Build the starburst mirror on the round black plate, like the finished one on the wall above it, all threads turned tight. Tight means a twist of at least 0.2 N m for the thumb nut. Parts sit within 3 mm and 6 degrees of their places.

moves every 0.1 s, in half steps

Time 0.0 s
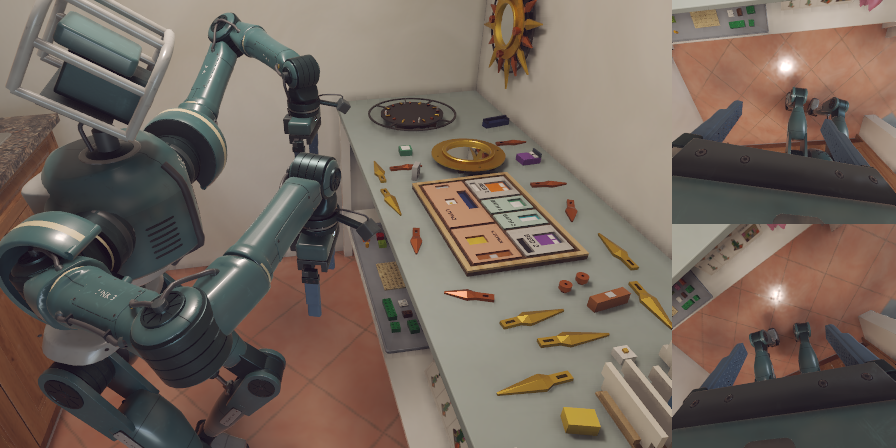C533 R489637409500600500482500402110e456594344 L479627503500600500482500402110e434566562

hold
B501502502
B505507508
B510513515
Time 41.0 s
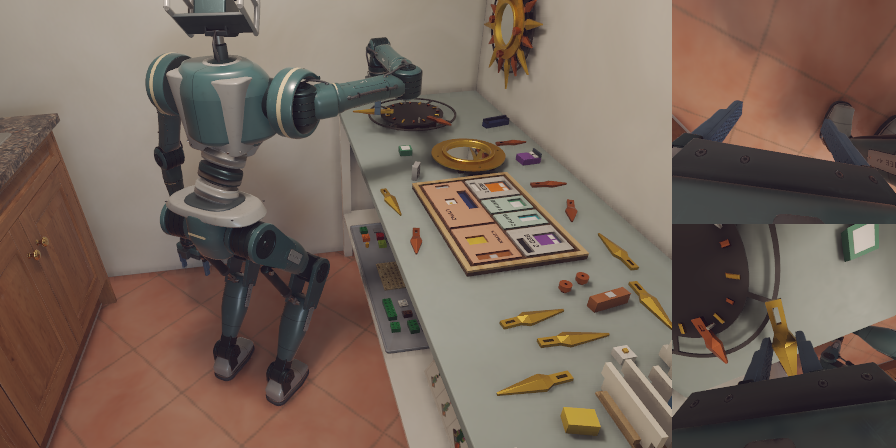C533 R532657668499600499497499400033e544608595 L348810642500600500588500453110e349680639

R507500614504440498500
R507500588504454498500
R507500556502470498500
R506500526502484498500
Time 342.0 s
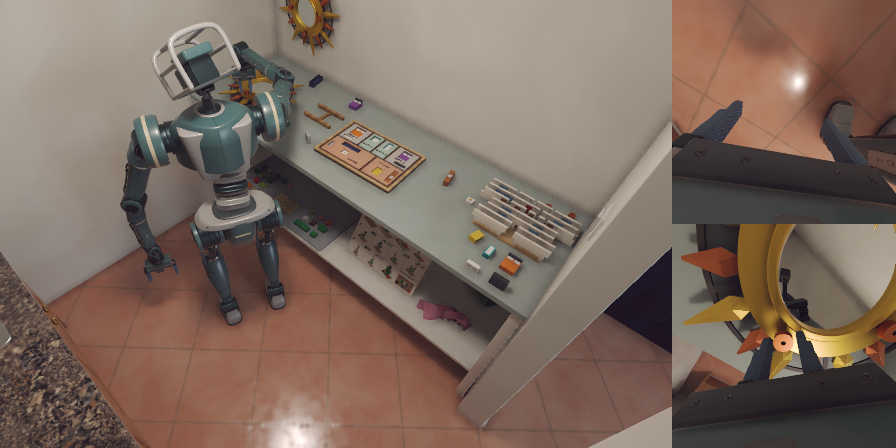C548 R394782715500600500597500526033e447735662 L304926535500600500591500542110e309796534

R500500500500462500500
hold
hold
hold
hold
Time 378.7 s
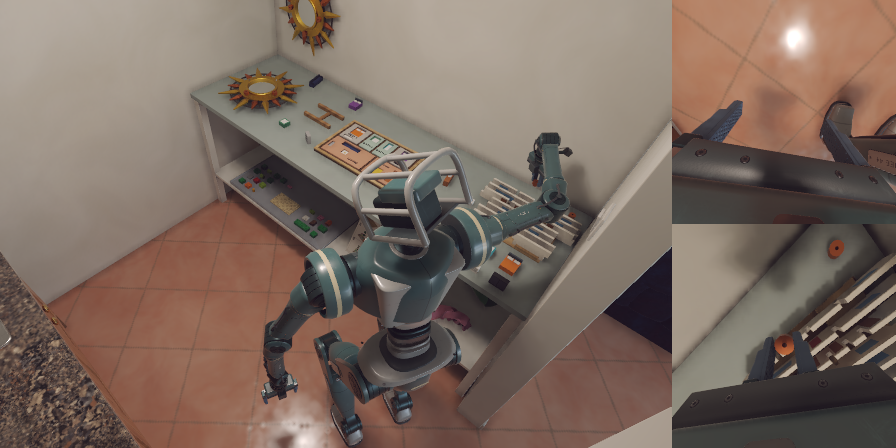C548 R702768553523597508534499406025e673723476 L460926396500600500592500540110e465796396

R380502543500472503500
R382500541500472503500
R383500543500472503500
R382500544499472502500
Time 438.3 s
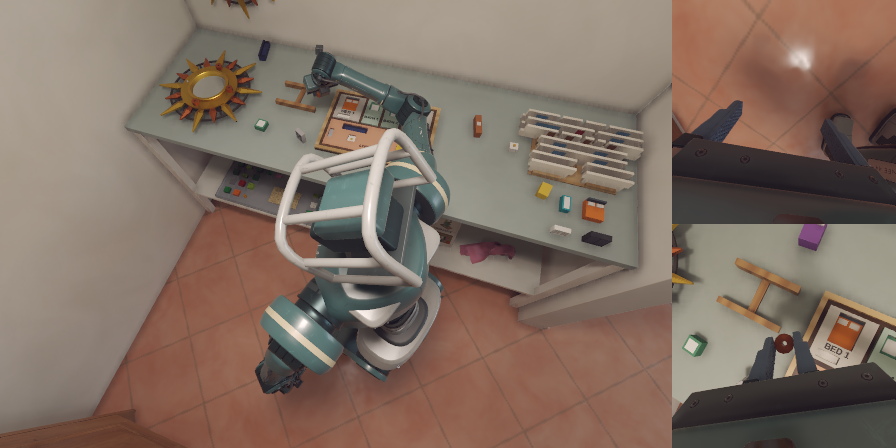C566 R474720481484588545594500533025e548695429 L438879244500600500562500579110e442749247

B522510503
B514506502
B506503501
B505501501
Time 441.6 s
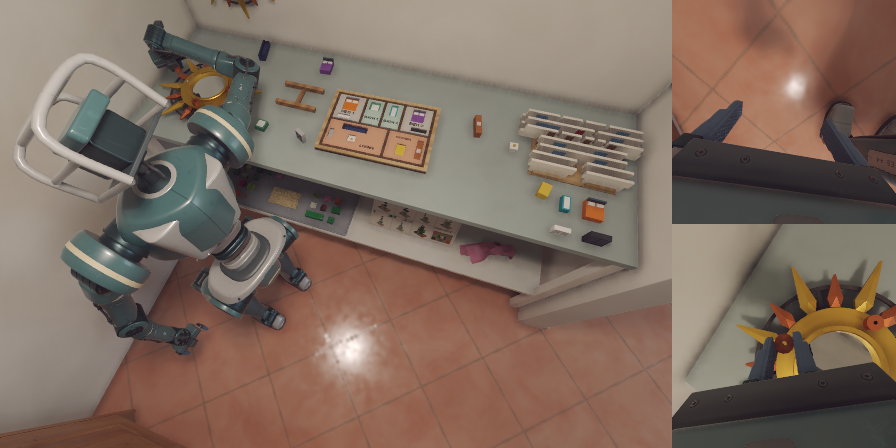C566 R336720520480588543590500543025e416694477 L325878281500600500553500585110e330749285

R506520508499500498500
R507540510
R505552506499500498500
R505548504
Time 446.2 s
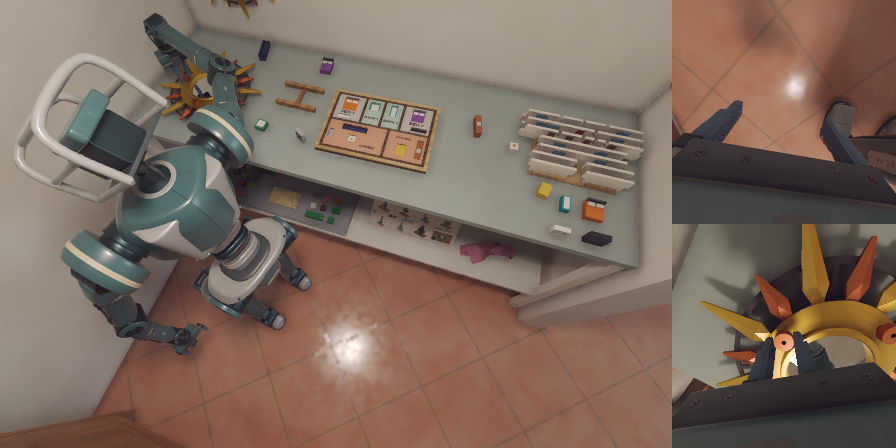C566 R338733521499600499582501557026e396691475 L325879281500600500553500585110e330749285

hold
R501500502500524500500
R501500502500552500500
R501500502500584500500
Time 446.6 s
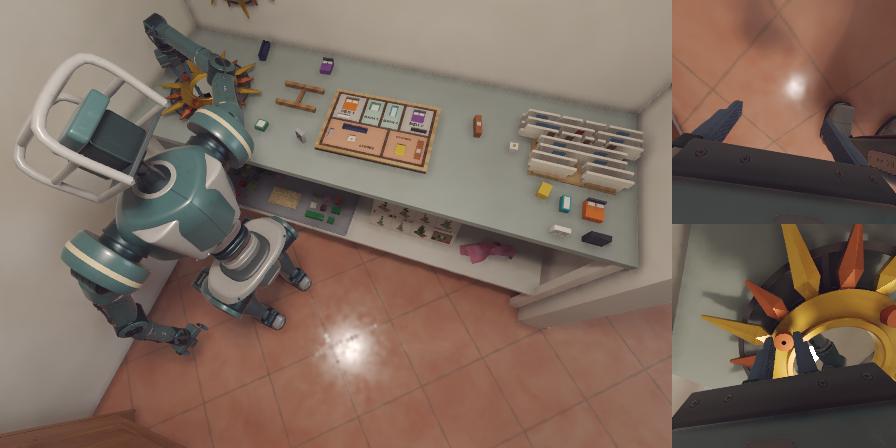C566 R338733521500600500593501536026e396692475 L325879281500600500553500585110e330749285

R501500502500606500500
R501500502500618500500
R501500502498622501500
R502500504498622501500e493512495
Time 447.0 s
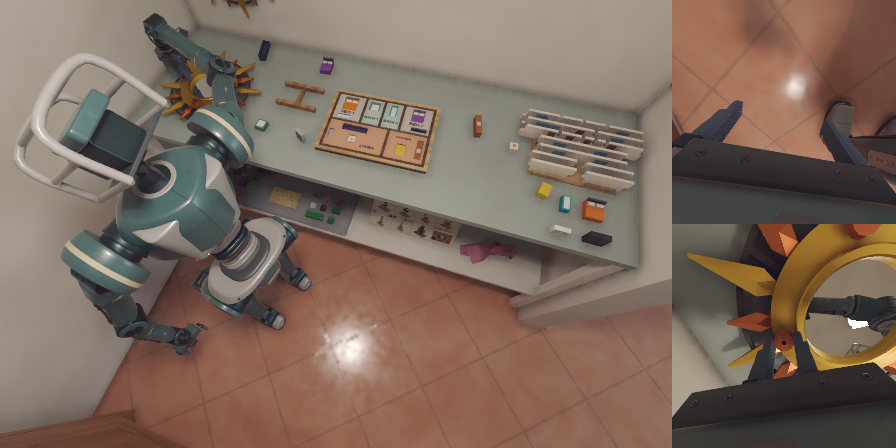C566 R338733521500600500589500454026e395693475 L325879281500600500553500585110e330749285

R500500504500620500500
R500500504500620500500
R500500504500620500500
R500500504500620500500
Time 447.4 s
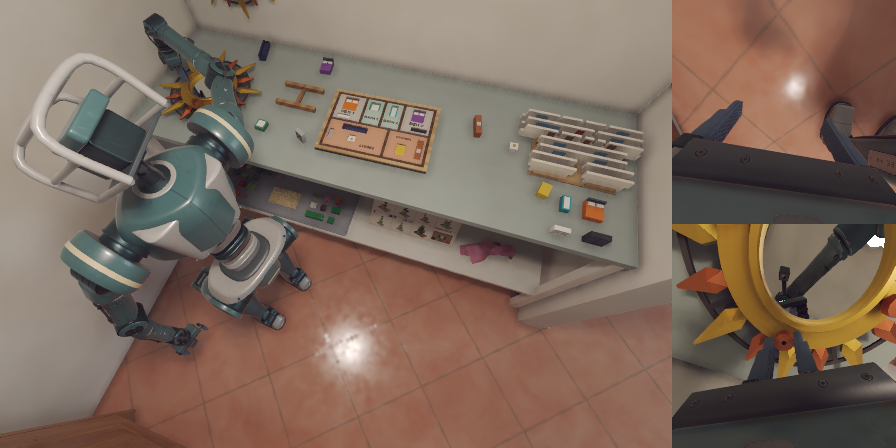C566 R338733521500600500523500403026e394695474 L325879281500600500553500585110e330749285

R500500504500620500500
R500500504500620500500e490512494
R500500504500620500500
R501500506500620500500
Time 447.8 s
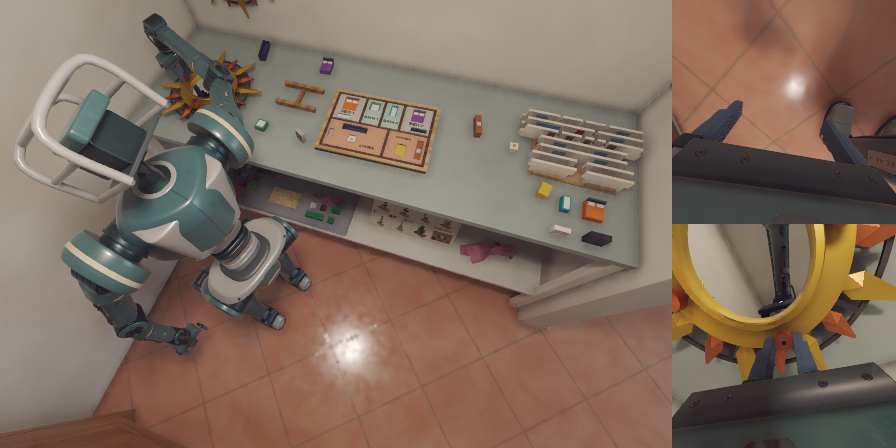C566 R338733521501600500441500419026e392697473 L325879281500600500553500585110e330749284

R503500505501620502500
R503500505501622502500e503502501
R503500505501622502500
R503500505500620500500e504496500
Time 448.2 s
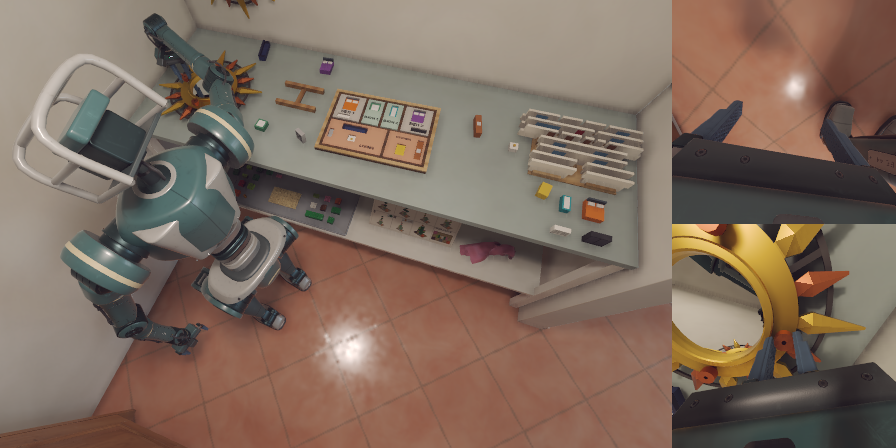C566 R338733521501600500400501492026e391697472 L325879281500600500553500585110e330749284

R503500505500620500500
R503500505500620500500e503496501
R503500505500620500500
R505500504500620500500
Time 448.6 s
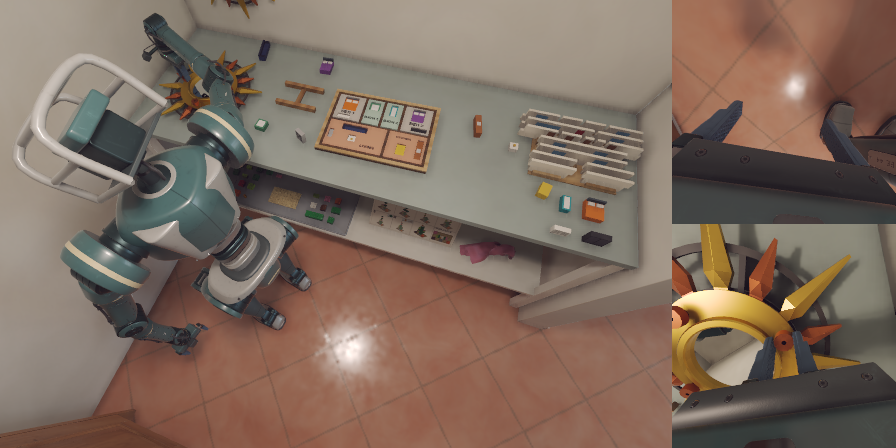C566 R338733521500600499429501571026e391697472 L325879281500600500553500585110e330749285

R504500503500622500500e506498503
R504500503502622499500
R504500503500616500500
R504500503500596500500
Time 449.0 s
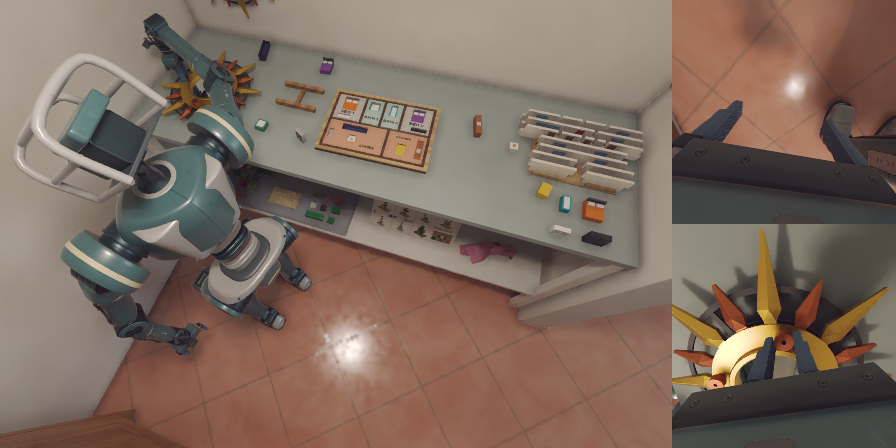C566 R338734521499600499505501600026e392698472 L325879281500600500553500585110e330749285

R504500503500570500510
R504500503499538498508
R503500501499514498500
R500500500500502500500
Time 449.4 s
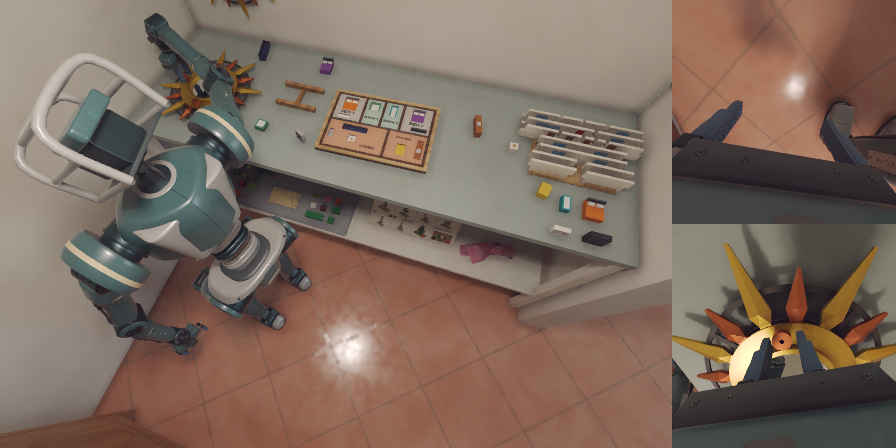C566 R338734521500600499529501596034e391698472 L325878281500600500553500585110e330749285

R500500500500496500500
R500500500500476500500
R498500501502450499500
R498500501503420501500
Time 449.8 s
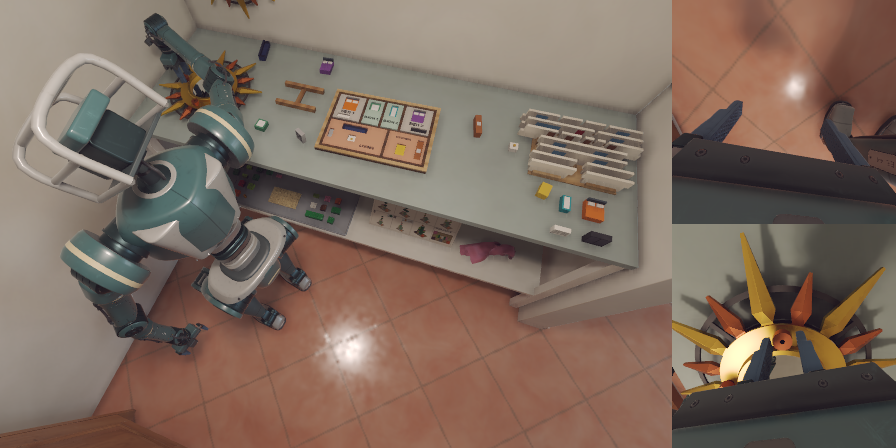C566 R338734521501600500505500600034e392698472 L325879281500600500553500585110e330749285

R498500501501398502500
R501500502500388500500
R501498502502384499500
R500498500503382501500
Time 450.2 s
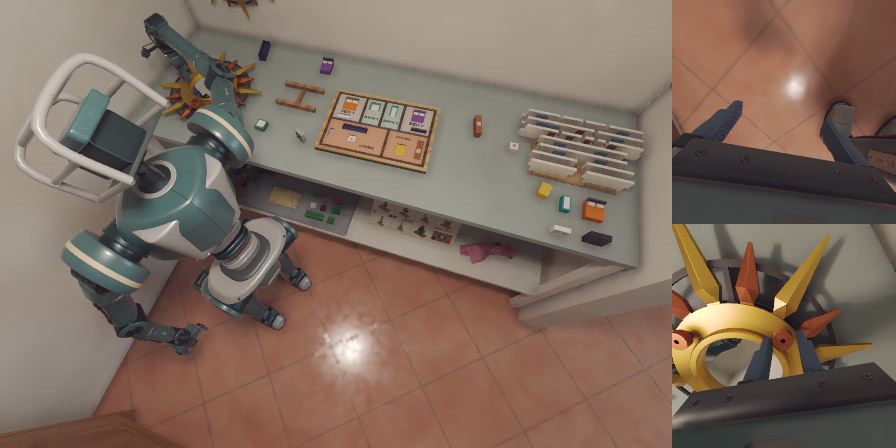C566 R338733521500600500431500573034e393696473 L325879281500600500553500585110e330749285

R497500499503382501500
R500500500502384499500
R499500498500384500500e500498500
R500500500500384500500
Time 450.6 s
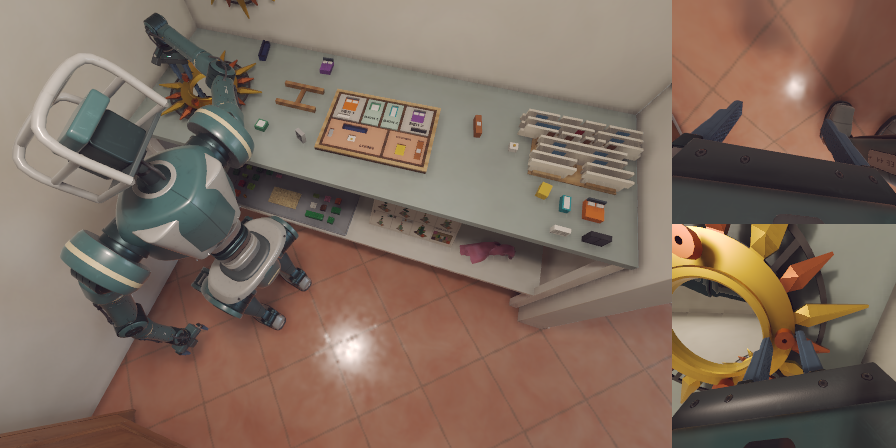C566 R338733521499600500400499497034e394694474 L325878281500600500553500585110e330749285

R500502500502384499500
R500500500502384499500
R500500500500384500500
R500500500500384500500
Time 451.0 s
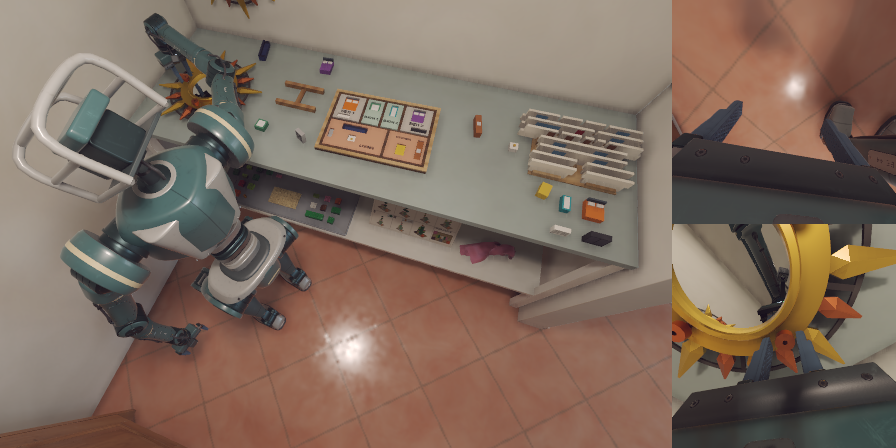C566 R338734521500600499435499424034e395693475 L325879281500600500553500585110e330749285

R500498500502384499500
R500498500502382499500
R500500500500382500500
R500500500500384500500
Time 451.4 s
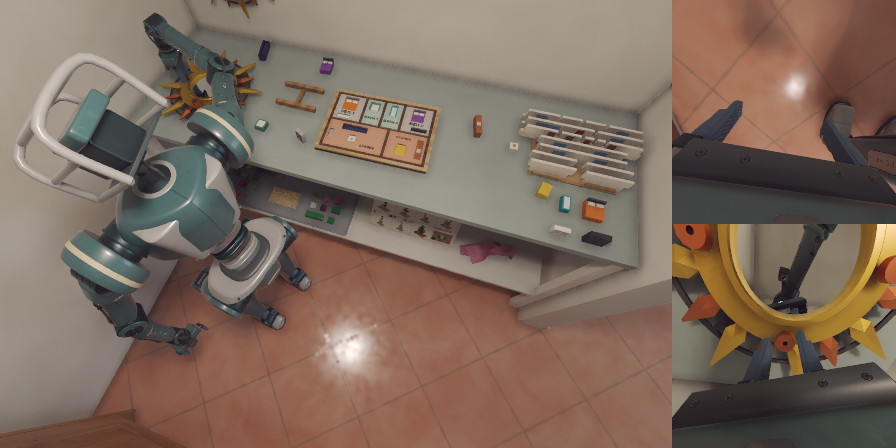C566 R338733521500600500514499401034e395691475 L325878281500600500553500585110e330749285

R500500500500384500500
R500500500500384500500
R500500500502384499500
R500500500502384499500
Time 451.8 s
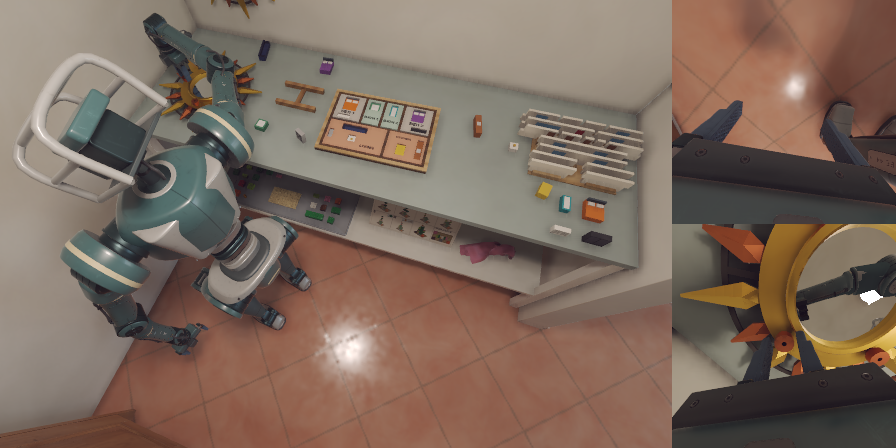C566 R338733521501600500583500444034e396689475 L325878281500600500553500585110e330749285

R500500500500382500500
R501500502500384500500
R500500500500388500500e502502499
R500500500500406500500
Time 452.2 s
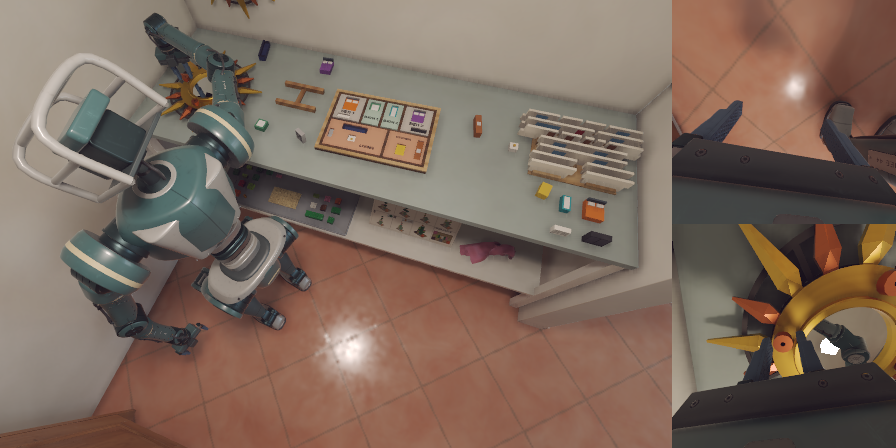C566 R338733521500600500598500521034e397688476 L325878281500600500553500585110e330749285

R499500498500430500481
R500500500500462500500
hold
hold
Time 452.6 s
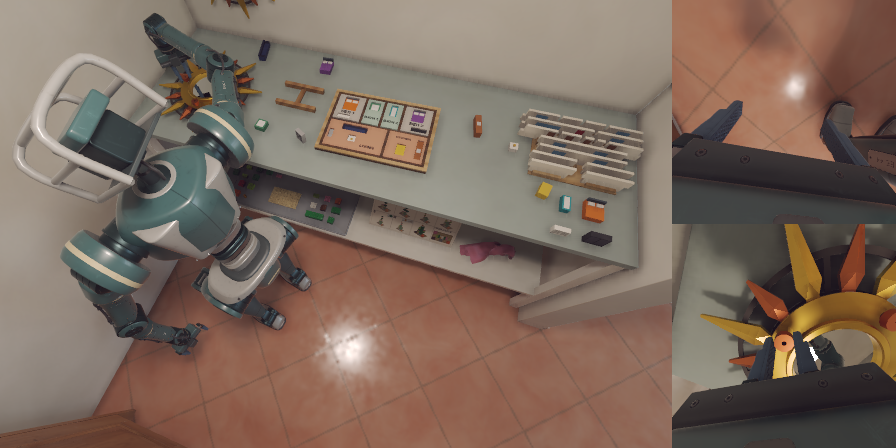C566 R338733521500600500590500544026e396688476 L325879281500600500553500585110e330749285

hold
hold
R503500501502524499500
R503500501500552500500
R504500503500582500500
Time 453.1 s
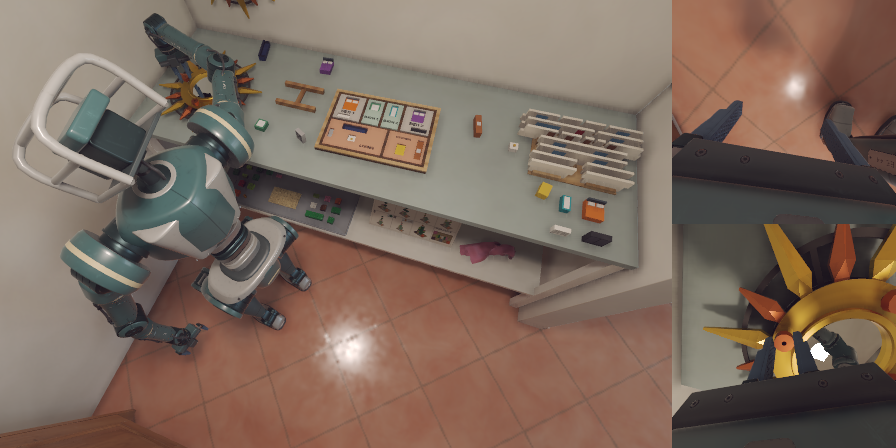C566 R338733521500600500598500522026e397689476 L325879281500600500553500585110e330749285

R505500502499604498500
R505500502497616499500
R505500502498620501500
R504500500500620500500
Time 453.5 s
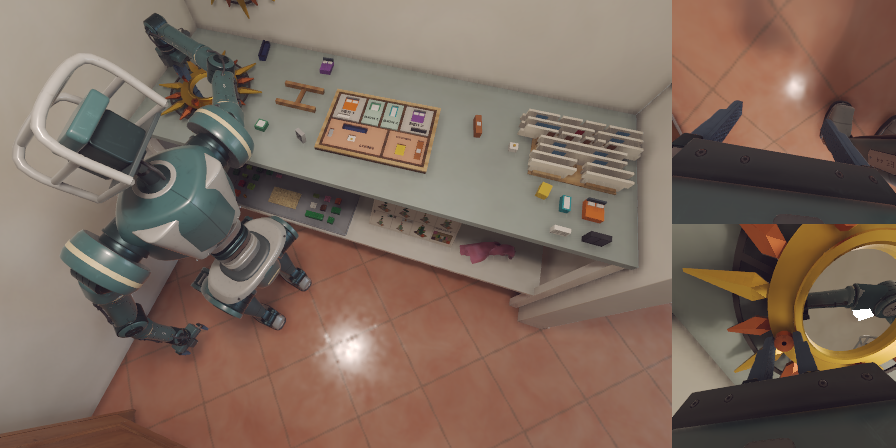C566 R338733521500600500583500444026e396689476 L325879281500600500553500585110e330749285

R504500500499618498500
R504500500499618498500
R504500500500618500500
R504500500498620501500e501514497
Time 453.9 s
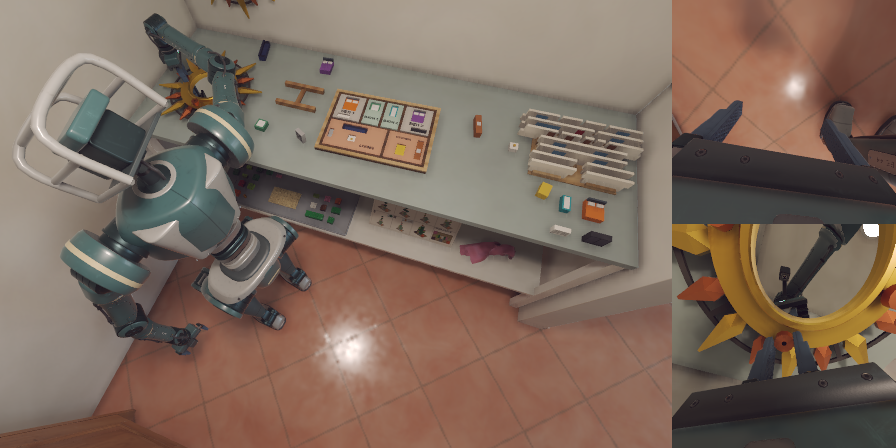C566 R338734521500600500515500401026e397690475 L325879281500600500553500585110e330749285

R504500500498620501500
R504500500497618499500
R504500498497618499500
R504500498497620499500
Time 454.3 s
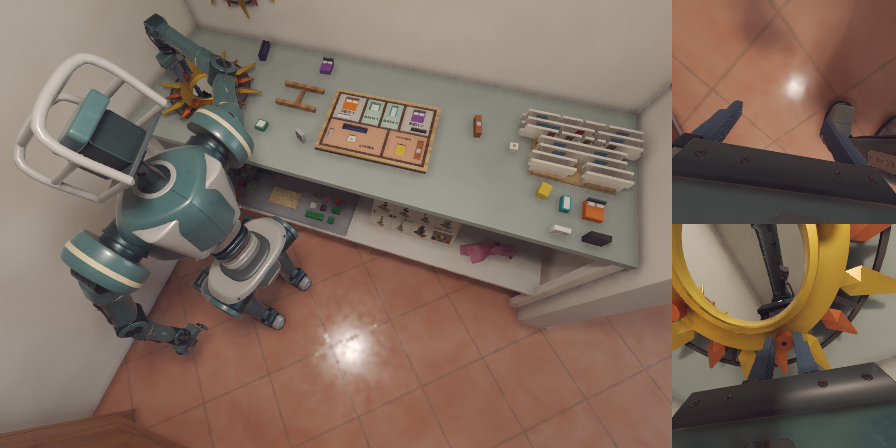C566 R338734521499600500436500423026e396693475 L325879281500600500553500585110e330749285

R502500499497620499500
R502500499498618501500
R503500501498618501500
R503500501498618501500
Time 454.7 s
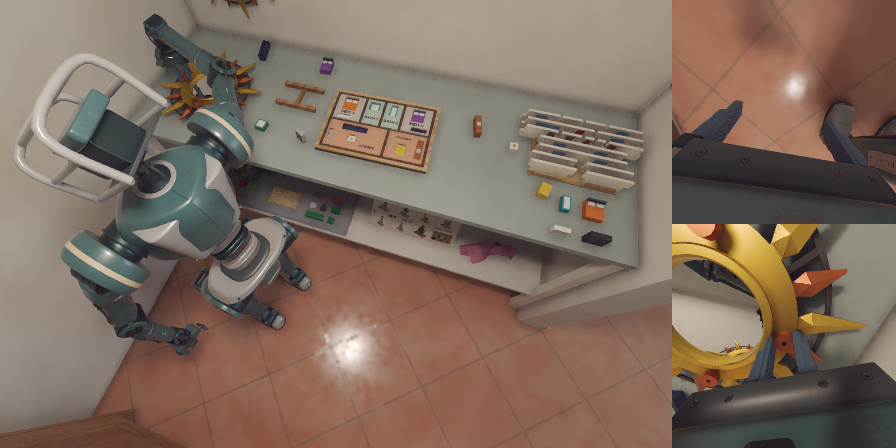C566 R338734521500600500400500496026e395694474 L325879281500600500553500585110e330749285

R503500501498620501500e493514495
R503500501498620501500
R503500501498618501500
R503500501498618501500
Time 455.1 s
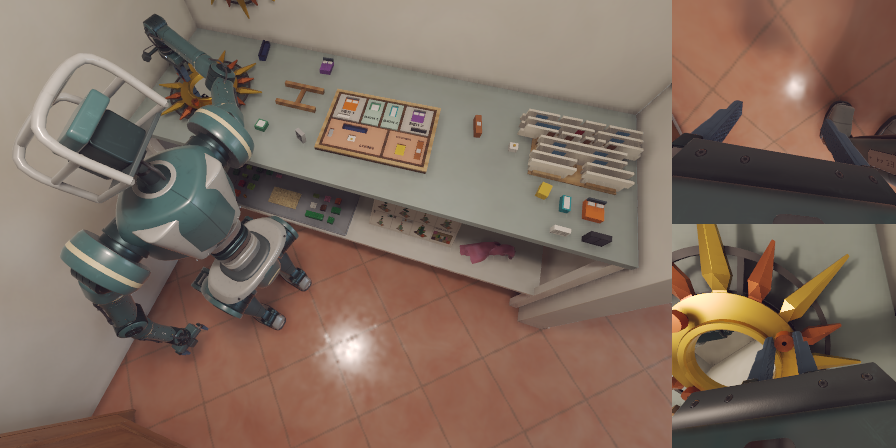C566 R338734521500600500430500572026e394696473 L325879281500600500553500585110e330749284

R503500501498618501500
R503500501498620501500
R504500503499616498500
R504500503499596498500
